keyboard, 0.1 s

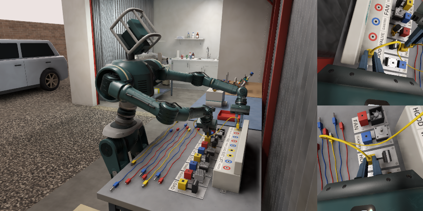R 300 538 1263, 23 82 52, 91 0 -40, 14. L 482 488 1278, -22 82 -52, -92 1 40, 14. Base. Camera 603, 0 28 96, 100 -1 0

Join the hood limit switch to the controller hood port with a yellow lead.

R> f3 x13 L> f3 x13
